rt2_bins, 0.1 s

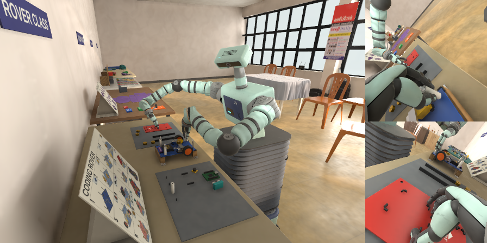R 523 -406 9, -31 0 -95, -1 100 0, 39, tips 13 4 96, 13 74 97, 5 37 63. L 428 -41 73, 0 -3 -100, -1 100 -3, 4, tips 14 -30 104, 21 -48 105, 6 -46 105. Base. Camera 793 930 560, -31 -88 -35, -94 34 -1

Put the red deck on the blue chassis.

0 128 128 127 128 128 128 147 128 130 125 128 126 126 128 128 128 128 128 128 128 128 128 241 128 131 128 128 127 128 128 126 128 128 128 128
